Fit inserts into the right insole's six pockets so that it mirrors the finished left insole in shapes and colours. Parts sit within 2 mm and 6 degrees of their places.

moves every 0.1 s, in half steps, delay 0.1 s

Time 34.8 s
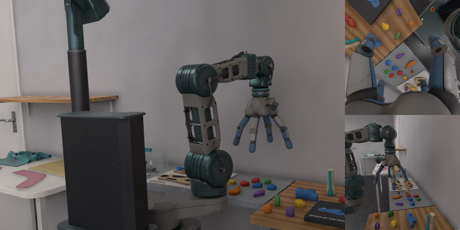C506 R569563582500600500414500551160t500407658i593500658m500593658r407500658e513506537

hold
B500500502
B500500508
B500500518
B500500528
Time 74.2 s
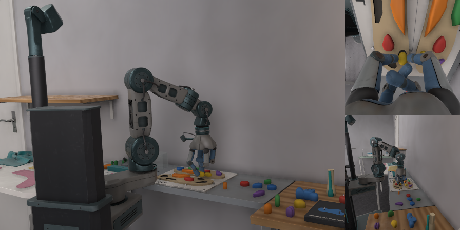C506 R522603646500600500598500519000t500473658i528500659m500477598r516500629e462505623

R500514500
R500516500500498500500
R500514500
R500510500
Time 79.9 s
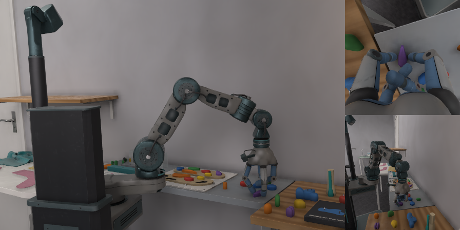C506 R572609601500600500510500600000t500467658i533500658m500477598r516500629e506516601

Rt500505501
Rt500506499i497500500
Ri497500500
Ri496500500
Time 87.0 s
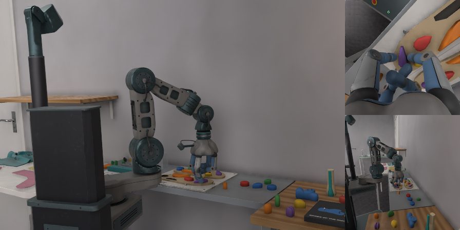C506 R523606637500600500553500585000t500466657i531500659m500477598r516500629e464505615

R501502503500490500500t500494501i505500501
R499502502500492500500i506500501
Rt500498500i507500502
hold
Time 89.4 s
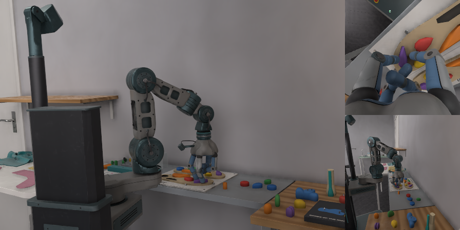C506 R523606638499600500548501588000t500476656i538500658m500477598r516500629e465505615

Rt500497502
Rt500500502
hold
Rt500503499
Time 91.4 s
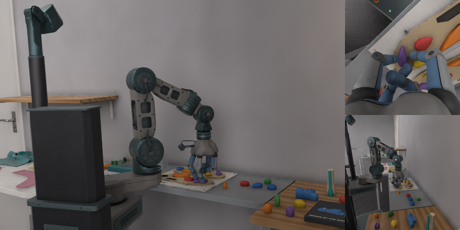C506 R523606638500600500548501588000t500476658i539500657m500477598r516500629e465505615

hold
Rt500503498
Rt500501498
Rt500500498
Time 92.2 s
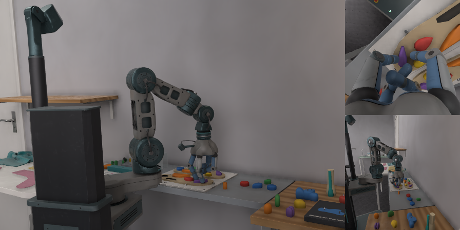C506 R523606638500600500548500588000t500475657i539500657m500477598r516500629e465505615

Rt500504501
hold
Rt500496499i504500501
Rt500496499i503500500
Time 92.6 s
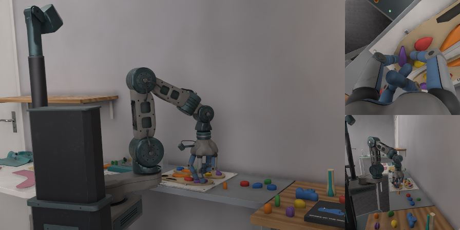C506 R523606638499600500548501588000t500476659i539500657m500477598r516500629e465505615

Ri502500500
Rt500496499
Rt500496499
Rt500495500
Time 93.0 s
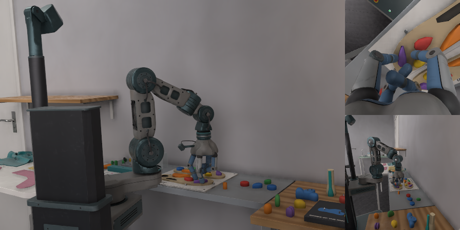C506 R523606638500600500548500588000t500471657i542500658m500477598r516500629e465505615

Rt500494501
Rt500493501
Rt500494500
Rt500494500
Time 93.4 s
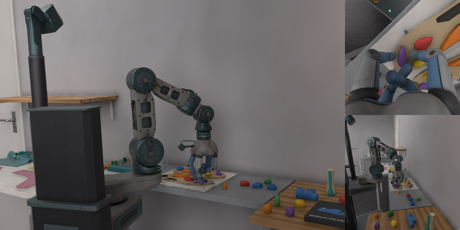C506 R523606638500600500548500588000t500464658i542500658m500477598r516500629e465505615

hold
hold
hold
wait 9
R500488500
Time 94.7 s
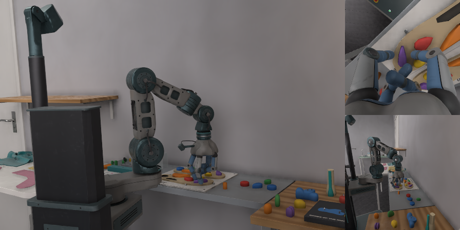C506 R523606638500600500548500588000t500459658i542500658m500477598r516500629e465505615

R504474500500496500500
R530466495500480500500
R558470488500464500500
R585484479500452500500
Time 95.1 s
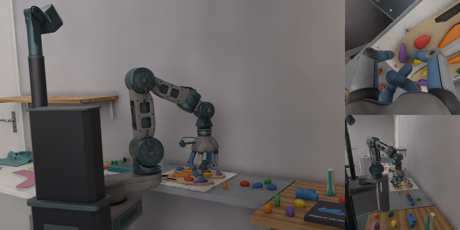C506 R525602638500600500543500590000t500459658i542500658m500477598r516500629e465505614

R599496475500446500500
R606504474500442500500
R606506474500442500500
R602506472501442498500
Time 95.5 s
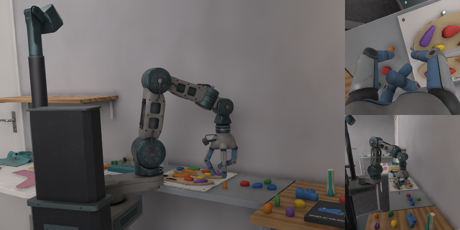C506 R544600633499600500507501600000t500459658i542500658m500477598r516500629e482506613

R601506471501444498500
R602508470501444498500
R602508470501444498500
R594506470501446498500
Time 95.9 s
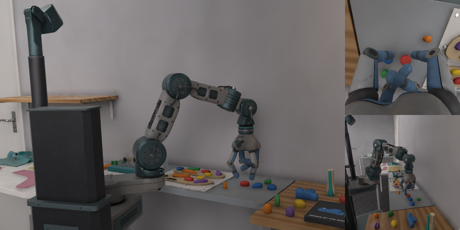C506 R566601627499600500466500594000t500459658i542500658m500477598r516500629e500513611

R582504473501454498500
R558504480501466498500
R535502489501480498500
R516500495499490497500
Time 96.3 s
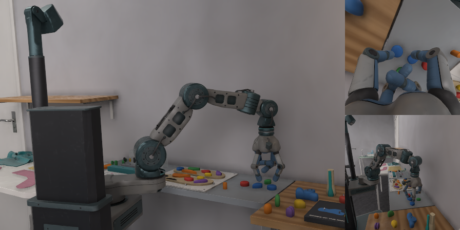C506 R582603621499600500437499578000t500459658i542500658m500477598r516500629e514522609

hold
hold
R500500500
hold
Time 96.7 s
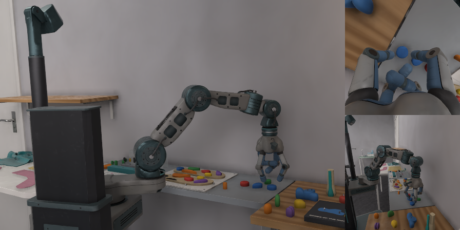C506 R585603621500600500434500575000t500459658i542500658m500477598r516500629e515523609

R500504500
R499508502
R499518502
R502528501
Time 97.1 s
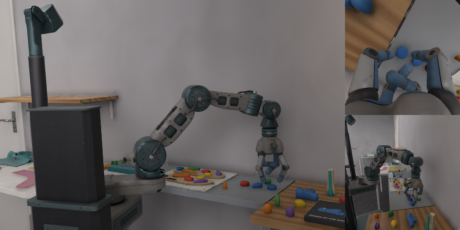C506 R585604621500600499434500575000t500459658i542500658m500477598r516500629e515523609

R502530501
R500524500
R500512500
R500504500
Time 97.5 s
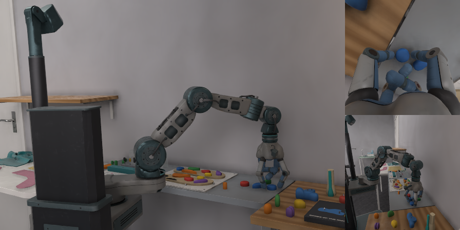C506 R585609621500600499434500575000t500459658i542500658m500477598r516500629e517525609

hold
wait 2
Rt500506500i497500501
hold
Ri496500500
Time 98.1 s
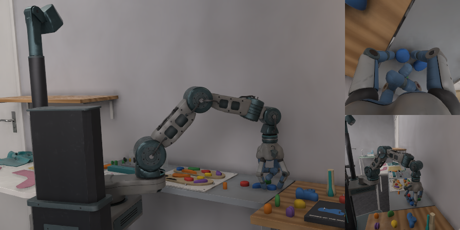C506 R585610621500600499434500575000t500462658i540500658m500477598r516500629e517525609

Ri495500500
Rt500501500i495500499
Rt500502500i494500499
Rt500503499i493500498
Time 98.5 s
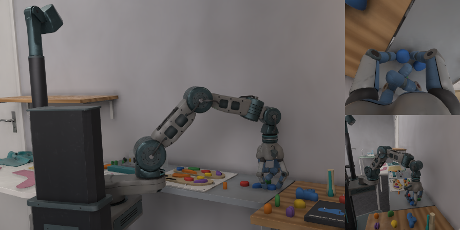C506 R585610621500600499434500575000t500464658i537500658m500477598r516500629e517525609

Rt500504499
Rt500505499
hold
hold
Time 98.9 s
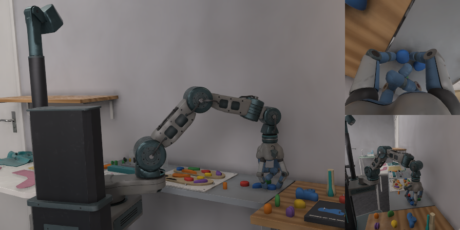C506 R585610621500600499434500575000t500465658i536500658m500477598r516500629e517525609

R500488500t500499500i499500500
R495474502500498500500
R473458513500490500500i498500500
R445452528500482500500t500502500
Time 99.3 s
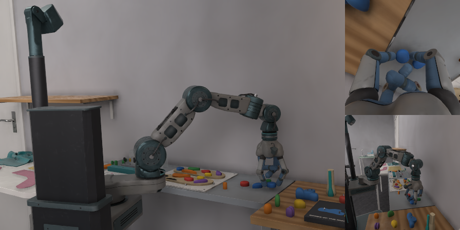C506 R584606621500600500433500574000t500464658i537500658m500477598r516500629e516524609

R416460540500476500500
R399476547500472500500
R390490551499472502500
R389496553499472502500
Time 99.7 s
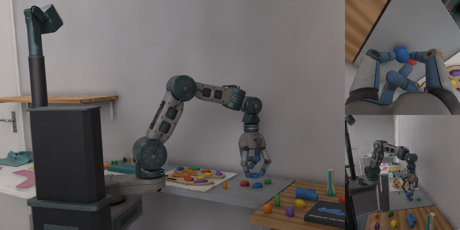C506 R566599629501600500421501561000t500464658i537500659m500477598r516500629e502514610

R388500550501472503500
R388500550501472503500
R390500551499472502500
R390500551499472502500
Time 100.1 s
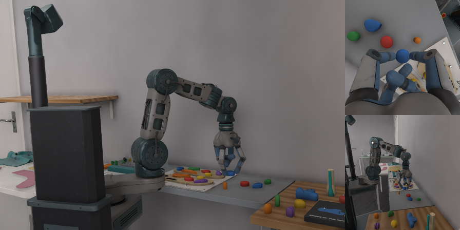C506 R543599640501600500410501544000t500464658i537500659m500477598r516500629e485507611

R390500551501472503500
R388500550501472503500
R388500550499472502500
R391500549499472502500e457502480
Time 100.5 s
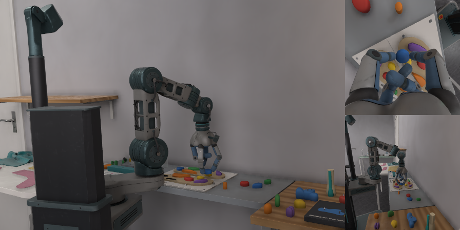C506 R520599650501600500403501525000t500464658i537500659m500477598r516500629e470505609

R391498549501472503500
R392498547501472503500
R391500549499472502500
R392502547499472502500
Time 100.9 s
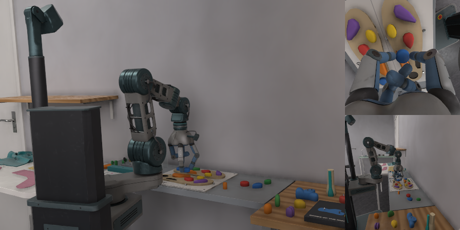C506 R497599660501600500400501505000t500464658i537500659m500477598r516500629e461506605

R401504543501474503500
R415508537501478503500
R443516527501484503500
R470518514499490502500
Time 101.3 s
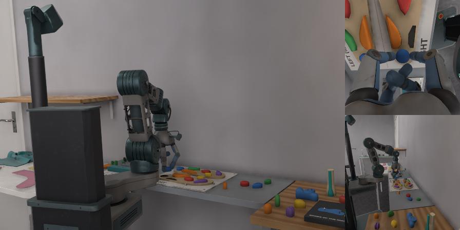C506 R478600669500600500401500487000t500464658i537500659m500477598r516500629e459507605

R489512503500494500500
hold
R500500500502500501500
hold
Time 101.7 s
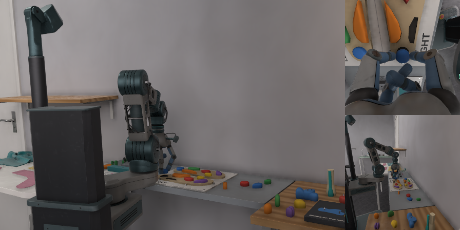C506 R475603670500600500401500483000t500464658i537500659m500477598r516500629e459507607

hold
R500504500e511496501
R500508500e514496503
R500514500e512496506
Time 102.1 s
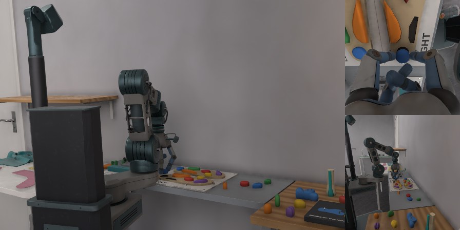C506 R475603670500600500401500484000t500464658i537500659m500477598r516500629e460507607

R500516500e511498508
R500514500e510496507
R503510499e509498505
hold
